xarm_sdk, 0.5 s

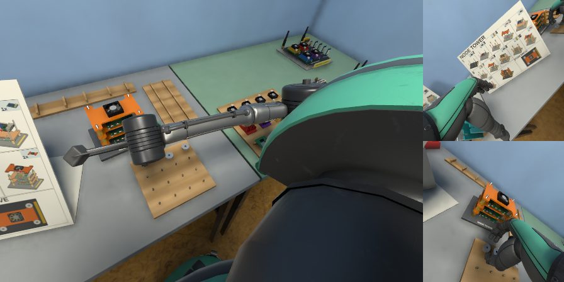R 411 -172 49, 4 -2 -100, 92 -40 5, 31, tips 15 24 124, 24 69 126, 6 70 125, -10 40 66, -21 39 60. L 383 372 213, 0 0 -100, -88 48 0, 96, tips 15 12 123, 21 -106 124, 4 -106 125, -13 -107 122, -28 -104 102. Base. Head -46 46. Camera 112 -58 483, 38 -50 -78, -71 -70 9
right.set_servo_cartesian([411.3, -172.1, 49.1, 177.3, 0.3, 66.4])
right.set_gripper_position(270)
right.move_thumb(15.0, 24.1, 124.2)
right.move_index(24.0, 69.4, 125.6)
right.move_middle(6.5, 69.8, 125.0)
right.move_ring(-9.6, 40.1, 66.3)
right.move_little(-21.4, 39.4, 59.8)
left.set_servo_cartesian([383.0, 371.7, 213.3, 179.8, 0.0, -118.4])
left.set_gripper_position(850)
left.move_thumb(15.1, 12.0, 123.1)
left.move_index(21.1, -105.7, 124.2)
left.move_middle(4.0, -106.2, 125.3)
left.move_ring(-12.5, -106.9, 121.5)
left.move_little(-28.1, -104.4, 102.2)
base.move(0.0, 0.0, 0.0)
head.move(-45.8, 46.1)

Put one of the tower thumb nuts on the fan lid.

right.set_servo_cartesian([412.1, -173.0, 33.1, 178.7, -0.3, 66.4])
right.set_gripper_position(271)
right.move_thumb(15.1, 23.5, 124.5)
right.move_index(23.5, 68.6, 125.1)
right.move_middle(6.6, 69.5, 125.1)
right.move_ring(-10.2, 40.1, 66.1)
right.move_little(-21.1, 39.7, 59.9)
left.set_servo_cartesian([382.9, 371.6, 213.4, 179.8, 0.0, -118.4])
